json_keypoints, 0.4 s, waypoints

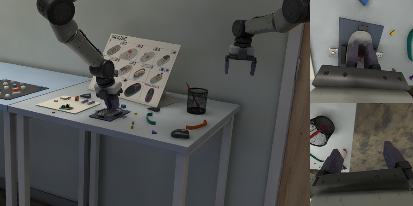R 54 -264 197, 0 0 -100, -43 -90 0, 94. L 185 229 35, 16 -34 -93, -74 -66 11, 17. Base. Camera -1479 734 542, 89 -37 -27, -36 -93 6
{"right": {"points": [54.4, -263.5, 316.9, 78.9, -212.5, 196.7, 29.4, -315.2, 197.2]}, "left": {"points": [165.6, 270.2, 146.0, 171.6, 217.3, 36.9, 198.7, 241.7, 32.7]}, "base": [0.0, 0.0, 0.000]}

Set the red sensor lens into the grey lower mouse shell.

{"right": {"points": [54.6, -264.4, 317.2, 79.1, -213.5, 197.0, 29.7, -316.3, 197.5]}, "left": {"points": [166.3, 272.9, 144.1, 178.8, 225.5, 34.1, 193.6, 238.7, 31.9]}, "base": [-0.1, 0.0, 0.000]}
